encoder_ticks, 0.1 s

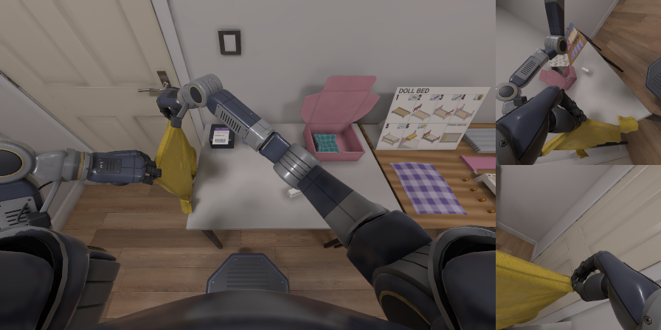R joints -21 68 -40 49 47 -49 -22, 588 267 1074, 28 26 -92, 33 88 34, 0, tips 17 45 122, 23 55 125, 7 52 124, -10 43 56, -22 42 51. L joints 89 44 -53 122 97 -107 -67, 332 269 1072, 34 -5 -94, -9 99 -9, 0, tips 11 -48 123, 21 -44 123, 4 -56 126, -13 -47 122, -28 -48 110. Torso joints 637. Base. Head 0 56. Camera 105 2 1486, 56 0 -83, 0 -100 0
1805,2817,1595,2608,2587,1486,1802,0,17,45,122,23,55,125,7,52,124,-10,43,56,-22,42,51,3059,2552,1450,3431,3147,835,1288,0,11,-48,123,21,-44,123,4,-56,126,-13,-47,122,-28,-48,110,637,0,0,2048,2048,2686

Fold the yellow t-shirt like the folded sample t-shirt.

1805,2817,1595,2608,2587,1486,1801,0,18,64,113,20,41,119,5,43,120,-11,44,55,-22,42,51,3060,2552,1451,3432,3148,835,1288,0,17,-64,116,20,-37,120,4,-47,122,-13,-47,122,-28,-48,109,637,0,0,2048,2048,2686
